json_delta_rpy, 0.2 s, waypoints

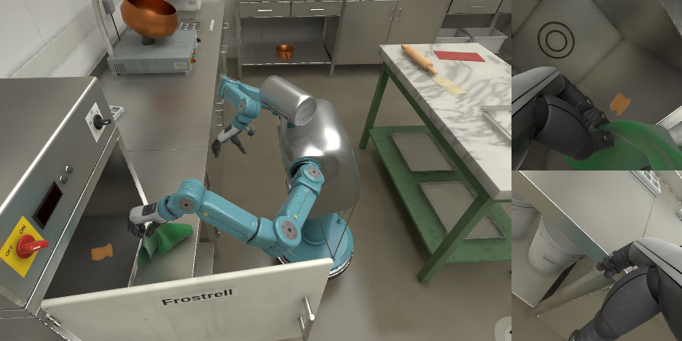R 440 23 923, -10 0 -99, 99 0 -10, 96, tips 15 -12 123, 21 106 124, 4 106 125. L 668 479 1027, 28 2 -96, -96 -4 -28, 0, tips 13 -34 124, 21 -47 125, 7 -49 125. Camera 365 986 1749, -2 -72 -70, -100 4 -1

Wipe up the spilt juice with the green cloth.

{"right": {"position": {"x": 0.2, "y": -0.2, "z": -0.2}}, "left": {"position": {"x": 31.2, "y": -5.7, "z": -9.2}, "rotation": {"roll": 0.5, "pitch": -9.2, "yaw": 2.1}, "thumb": {"thumb_x": 6.5, "thumb_y": -36.5, "thumb_z": -17.3}, "index": {"index_x": -2.9, "index_y": 23.3, "index_z": -12.8}, "middle": {"middle_x": -1.8, "middle_y": 10.8, "middle_z": -6.2}}}
